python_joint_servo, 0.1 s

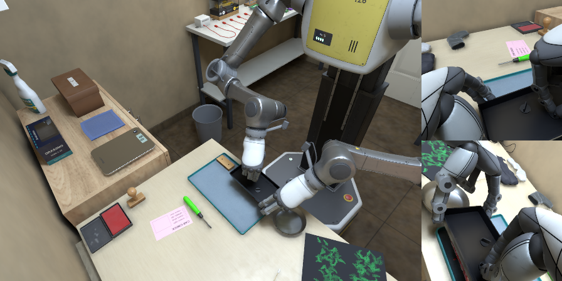R joints 36 25 -69 113 15 -77 51, 510 33 69, -3 -5 -100, 82 56 -5, 0, tips 18 44 133, 18 59 135, 7 48 69, -11 45 61. L joints 11 40 -45 120 17 -57 71, 521 128 59, -4 -46 -89, -100 0 4, 82, tips 11 -2 134, 26 -100 135, 7 -100 135, -11 -47 60. Torso joints 769. Base. Camera 919 392 777, -40 -59 -70, -77 63 -8
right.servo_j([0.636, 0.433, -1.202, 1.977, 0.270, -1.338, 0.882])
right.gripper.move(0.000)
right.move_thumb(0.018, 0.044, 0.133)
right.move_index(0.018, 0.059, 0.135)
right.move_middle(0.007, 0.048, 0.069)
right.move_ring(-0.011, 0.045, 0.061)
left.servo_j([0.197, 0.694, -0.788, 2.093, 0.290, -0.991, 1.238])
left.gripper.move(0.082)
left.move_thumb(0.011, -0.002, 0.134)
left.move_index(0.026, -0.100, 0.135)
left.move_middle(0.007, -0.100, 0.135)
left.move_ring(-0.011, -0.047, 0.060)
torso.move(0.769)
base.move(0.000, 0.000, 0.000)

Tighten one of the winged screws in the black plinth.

right.servo_j([0.637, 0.432, -1.204, 1.978, 0.268, -1.341, 0.881])
right.move_thumb(0.018, 0.052, 0.131)
right.move_index(0.019, 0.051, 0.132)
right.move_middle(0.007, 0.048, 0.068)
right.move_ring(-0.011, 0.047, 0.060)
left.servo_j([0.196, 0.694, -0.788, 2.093, 0.288, -0.992, 1.240])
left.gripper.move(0.067)
left.move_thumb(0.012, -0.034, 0.132)
left.move_index(0.025, -0.085, 0.136)
left.move_middle(0.007, -0.085, 0.134)
left.move_ring(-0.011, -0.046, 0.060)
